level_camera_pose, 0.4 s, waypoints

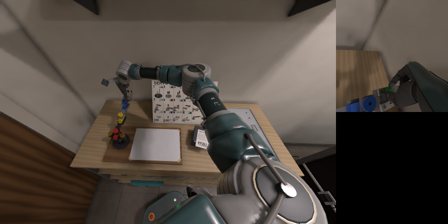R -275 469 542, 0 100 0, -67 0 74, 2, tips 15 35 125, 16 60 125, 6 44 64, -10 40 57, -22 41 52. Base. Head -29 50. Camera 686, 0 77 64, 100 0 0
R431617385500600500433500574002t500500500i500500500m500500500r500500500l500500500 B500500500 E500500

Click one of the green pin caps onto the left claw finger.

R431617386500600500433500574006t500496500i499504500m500500502r500499501l500499502
